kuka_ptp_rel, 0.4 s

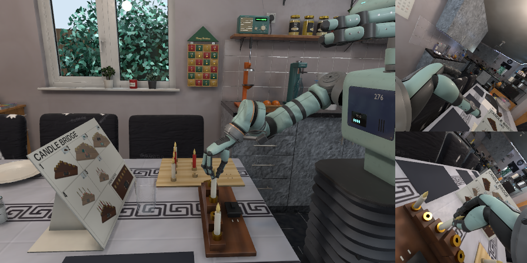R joints 63 13 -42 90 52 -105 79, 556 45 170, 8 2 -100, 96 25 8, 2, tips 13 30 104, 20 45 105, 5 44 103. L joints 14 77 34 138 68 -85 156, 455 357 504, 85 -51 -15, -52 -86 -4, 81, tips 13 10 103, 18 -89 104, 3 -89 105. Torso joints 233. Base. Camera 637 672 464, -5 -96 -26, -100 5 2

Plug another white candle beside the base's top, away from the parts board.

R: PTP_REL {A1 1.14, A2 -0.06, A3 1.77, A4 1.67, A5 2.54, A6 -3.98, A7 1.18}
R: GRIP(5.8)
R: SET_thumb({thumb_x 0.1, thumb_y -1.7, thumb_z 0.0})
R: SET_index({index_x -0.5, index_y 1.8, index_z -0.1})
R: SET_middle({middle_x -0.1, middle_y 2.5, middle_z -0.2})
L: PTP_REL {A1 -0.36, A2 -0.12, A3 0.81, A4 0.55, A5 0.44, A6 -0.48, A7 0.19}
